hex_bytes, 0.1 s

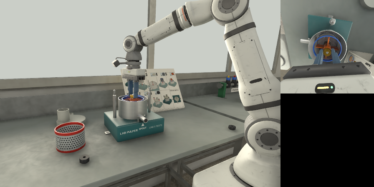R -30 163 728, 0 100 0, -65 0 76, 27. Camera 332, 0 21 98, 100 -2 0

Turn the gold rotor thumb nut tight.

7F98038007FF7F7A07D42
